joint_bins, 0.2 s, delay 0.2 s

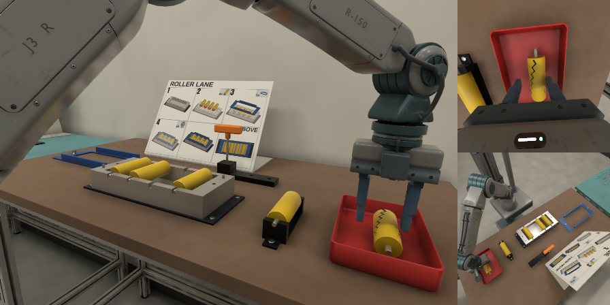R joints 41 35 -11 80 7 65 -48, 452 -430 45, 0 0 -100, -7 -100 0, 52. Torso joints 393. Base. Camera -3 -352 239, 90 38 -24, 39 -92 2

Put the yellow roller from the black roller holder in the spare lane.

116 112 129 153 125 119 139 120 128 128 128 128
